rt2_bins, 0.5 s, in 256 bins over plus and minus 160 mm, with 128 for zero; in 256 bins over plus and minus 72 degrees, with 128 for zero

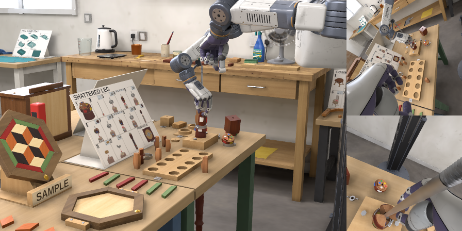R 486 -145 136, 4 -24 -97, -87 47 -15, 8, tips 16 34 124, 24 59 125, 7 57 126, -11 43 56, -22 42 51. L 401 332 368, 0 0 -100, -31 95 0, 23, tips 16 -21 107, 17 -73 108, 6 -44 74, -10 -40 66, -21 -39 59. Base. Camera 331 1825 587, 14 -96 -23, -99 -14 0

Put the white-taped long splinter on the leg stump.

0 130 123 129 128 128 127 255 128 128 128 128 128 128 128 128 128 128 128 128 128 128 128 128 128 128 128 128 128 195 128 128 128 128 128 128 128 128 128 128 128 128 128 128 128 128 128 128
